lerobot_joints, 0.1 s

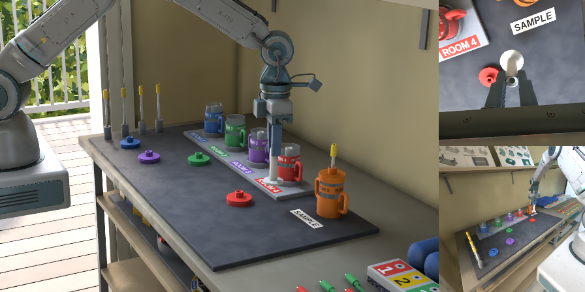R joints 24 42 -3 81 2 57 -15, 595 -270 162, 0 -1 -100, -23 -97 1, 16. Torso joints 539. Base. Camera -119 -1502 656, 40 86 -33, 91 -42 0
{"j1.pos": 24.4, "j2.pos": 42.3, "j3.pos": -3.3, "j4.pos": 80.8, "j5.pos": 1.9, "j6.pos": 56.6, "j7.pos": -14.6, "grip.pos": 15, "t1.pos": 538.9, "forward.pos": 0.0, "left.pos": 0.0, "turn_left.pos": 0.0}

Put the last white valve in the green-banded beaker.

{"j1.pos": 19.1, "j2.pos": 39.1, "j3.pos": -3.2, "j4.pos": 84.8, "j5.pos": 1.8, "j6.pos": 55.9, "j7.pos": -9.3, "grip.pos": 9, "t1.pos": 538.9, "forward.pos": -0.1, "left.pos": 0.0, "turn_left.pos": 0.0}
